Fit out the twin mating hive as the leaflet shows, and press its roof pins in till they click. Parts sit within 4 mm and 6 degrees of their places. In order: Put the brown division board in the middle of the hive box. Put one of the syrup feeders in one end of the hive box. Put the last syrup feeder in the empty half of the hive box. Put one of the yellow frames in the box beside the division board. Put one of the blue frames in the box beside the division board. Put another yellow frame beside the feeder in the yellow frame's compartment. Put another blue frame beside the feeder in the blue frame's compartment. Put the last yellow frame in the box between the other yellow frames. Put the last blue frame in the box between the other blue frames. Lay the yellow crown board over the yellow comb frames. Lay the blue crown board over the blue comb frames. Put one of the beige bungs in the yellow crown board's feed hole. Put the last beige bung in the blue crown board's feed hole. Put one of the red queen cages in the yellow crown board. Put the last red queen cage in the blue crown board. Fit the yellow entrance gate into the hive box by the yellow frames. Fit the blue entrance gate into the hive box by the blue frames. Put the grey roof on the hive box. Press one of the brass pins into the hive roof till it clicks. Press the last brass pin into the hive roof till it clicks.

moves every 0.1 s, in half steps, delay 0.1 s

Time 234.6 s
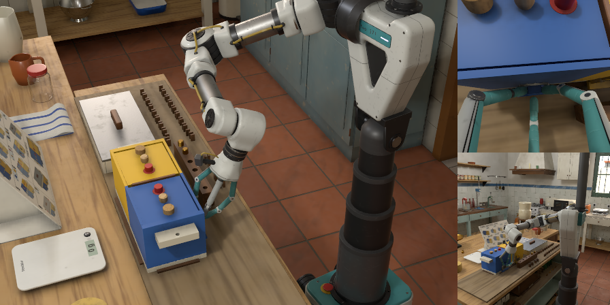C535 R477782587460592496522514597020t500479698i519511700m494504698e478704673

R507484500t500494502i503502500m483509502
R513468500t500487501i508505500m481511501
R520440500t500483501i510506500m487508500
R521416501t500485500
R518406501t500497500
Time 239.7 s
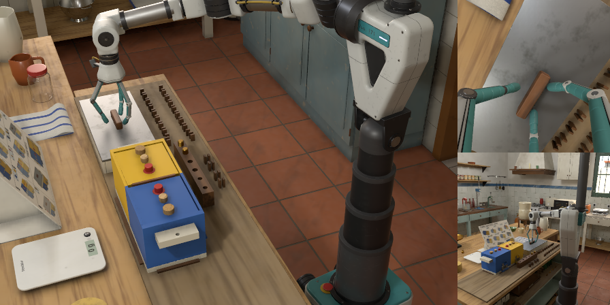C535 R404780705500600500594500535054t500466700i529517700m471517700e490689726

hold
hold
Rt500511501i488493500m511493500
hold
Rt500512501
Rt500513499i495496499m507496499
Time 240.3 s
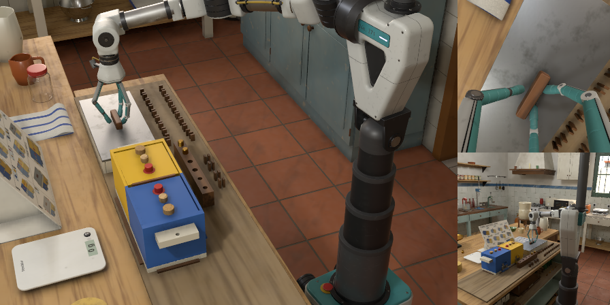C535 R404780705500600500594500535032t500478701i519512700m481511700e490689727

Rt500514499i495495499m507495499
Rt500515498i495495498m507494499
Rt500517496i495493497m505493498
Rt500520494i496492497m504491498
Rt500522493i497490497m502489497
hold
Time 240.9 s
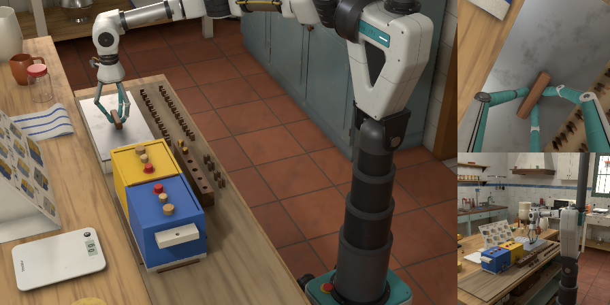C535 R404780705500600500594500535025t500485702i517513699m484513700e490689727

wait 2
R504482499
R504464499
R503428498
R503396498
R503376498
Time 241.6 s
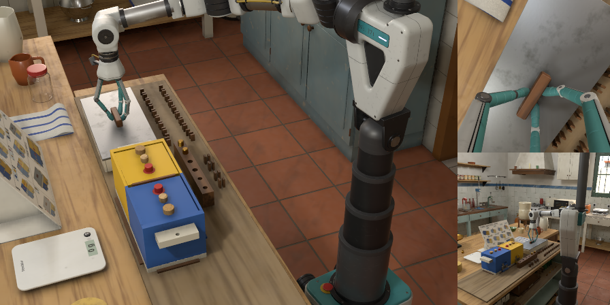C535 R404774705500600500594500535025t500486702i516513699m484513700e491686728

R506380498
R508388491
R511394479
R520390454
R531388426
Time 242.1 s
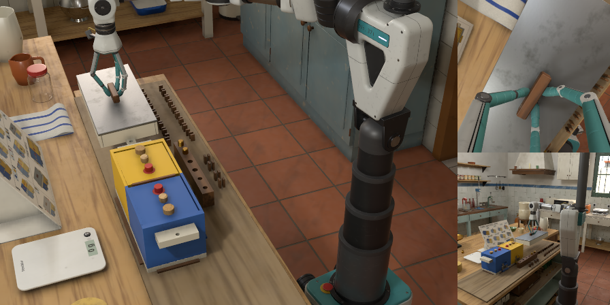C535 R405750703500600500594500535025t500486702i517513699m484513700e491679730

R544394396
R552408377
R555426365
R559438360
R561450356
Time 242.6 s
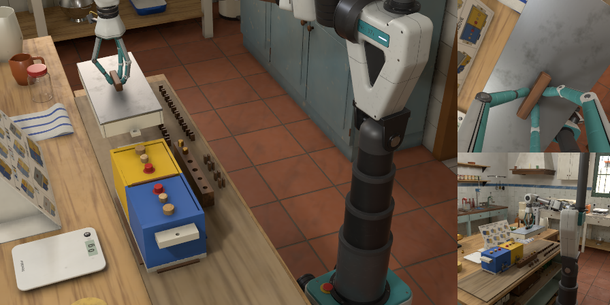C535 R414732680500600500594500535025t500486702i516513699m484513700e488676726

R561456353e467492447
R561464353
R562472350
R563480352
R563488352
